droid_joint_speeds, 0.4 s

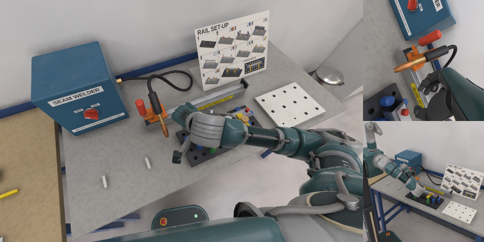R joints 35 47 -65 138 14 -84 31, 409 -79 174, 24 -28 -93, 79 62 2, 30, tips 15 24 124, 24 69 126, 6 69 125, -10 40 65, -22 39 59. Torso joints 846. Base. Head -9 59. Camera 119 -14 701, 50 -7 -86, -15 -99 0

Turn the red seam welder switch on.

[0.20, -0.40, -0.33, -0.16, -0.25, -0.16, -0.52, 0.69, 0.000, 0.000, 0.000, 0.000, 0.000, 0.000, 0.000, 0.000, 0.000, 0.000, 0.000, 0.000, 0.000, 0.000, 0.000, 0.000, 0.000, 0.000, 0.000, 0.00, 0.00]
